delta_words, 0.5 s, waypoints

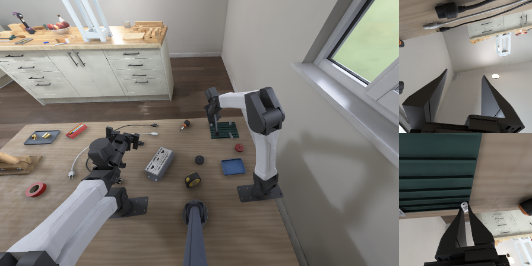R 74 621 586, -14 87 47, -96 -1 -28, 11. L -349 509 398, -4 12 99, -92 -39 1, 75. Camera 640, 0 78 63, 100 0 0

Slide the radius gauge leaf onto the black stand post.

R left 10 up 30 near 30 tipaway 0 close 10
